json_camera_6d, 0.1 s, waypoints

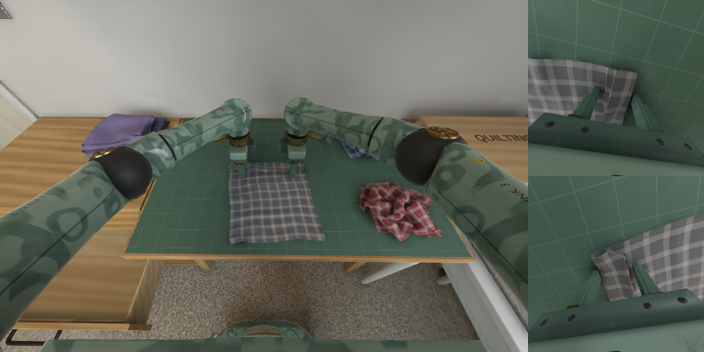R 93 -33 672, 0 62 79, 0 79 -62, 58. L -72 -31 673, 1 61 79, 1 -79 61, 57. Base. Head 0 52. Camera 1323, 0 -62 -78
{"right": {"position": [0.093, -0.033, 0.672], "rotation": [1.000, 0.006, 0.000, -0.005, 0.787, -0.617], "gripper": 0.058}, "left": {"position": [-0.072, -0.031, 0.673], "rotation": [-1.000, -0.003, 0.011, 0.009, -0.790, 0.613], "gripper": 0.057}, "base": [0.000, 0.000, 0.000], "head": [0.002, 0.901]}

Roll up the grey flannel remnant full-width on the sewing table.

{"right": {"position": [0.093, -0.032, 0.672], "rotation": [1.000, 0.006, 0.000, -0.005, 0.787, -0.617], "gripper": 0.058}, "left": {"position": [-0.072, -0.032, 0.673], "rotation": [-1.000, -0.003, 0.012, 0.010, -0.793, 0.609], "gripper": 0.058}, "base": [0.000, 0.000, 0.000], "head": [0.002, 0.902]}
